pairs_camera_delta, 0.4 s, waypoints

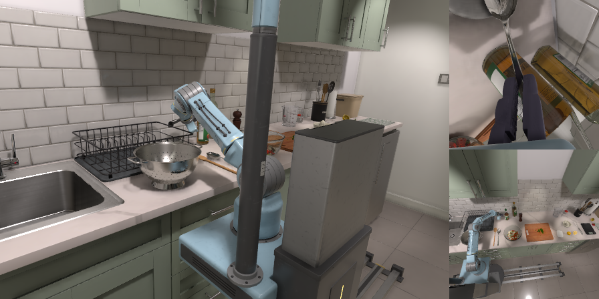R -176 -113 1558, 16 47 87, -44 -75 49, 7. Base. Camera 1351, 5 -96 -29

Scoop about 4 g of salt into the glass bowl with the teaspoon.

position x=+0 y=+2 z=+0 rotation rx=-0.1 ry=+0.1 rz=+0.2 grip=-6 | base forward=+0 left=+0 turn_left=+0.0
